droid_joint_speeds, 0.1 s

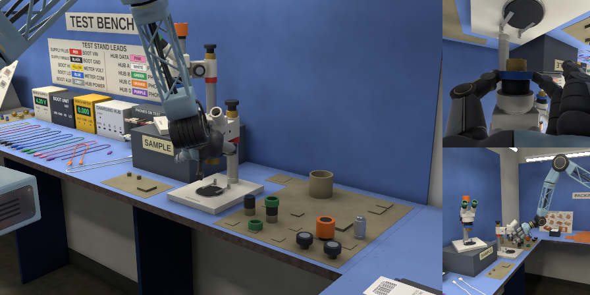R joints 3 48 -6 116 -39 -53 -74, 844 16 152, 81 37 -46, -41 91 1, 58, tips 0 -42 176, 30 98 175, 0 39 178, -30 97 176. Torso joints 624. Base. Camera -323 -855 599, 78 56 -29, 58 -82 -2

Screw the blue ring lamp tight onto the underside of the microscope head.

[-0.07, 0.18, -0.42, -0.43, -1.26, -0.46, 0.57, 0.72, 0.000, -0.012, 0.001, 0.000, 0.000, 0.000, 0.000, 0.000, 0.000, 0.000, -0.014, 0.009, 0.007, 0.000, 0.000, 0.00]
